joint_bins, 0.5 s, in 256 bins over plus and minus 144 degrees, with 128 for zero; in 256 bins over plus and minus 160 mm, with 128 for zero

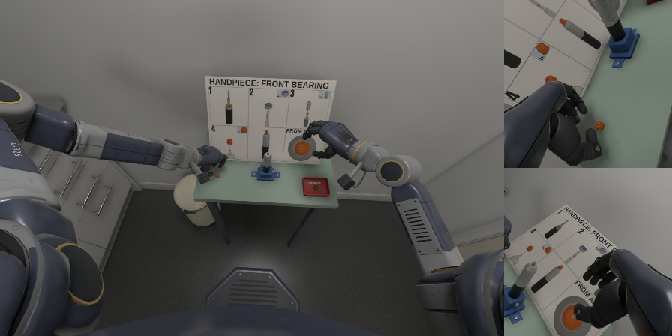R joints 87 36 -93 109 67 -41 -29, 496 -155 193, 40 33 -85, 70 49 52, 40, tips 15 19 124, 21 74 126, 4 74 125, -13 75 122, -28 77 110. L joints 38 88 -140 89 20 -9 78, 486 153 33, 0 0 -100, -76 65 0, 15, tips 18 -26 107, 17 -68 108, 6 -44 74, -10 -40 66, -21 -39 60. Torso joints 697. Base. Head 3 58. Camera 102 3 693, 52 3 -85, 5 -100 0

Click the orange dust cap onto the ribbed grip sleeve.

134 126 134 117 160 119 91 106 128 128 128 128 128 128 128 128 128 128 128 128 128 128 128 128 128 128 128 128 128 128 39 128 128 128 128 128 128 128 128 128 128 128 128 128 128 128 128 128 128 128 128 128
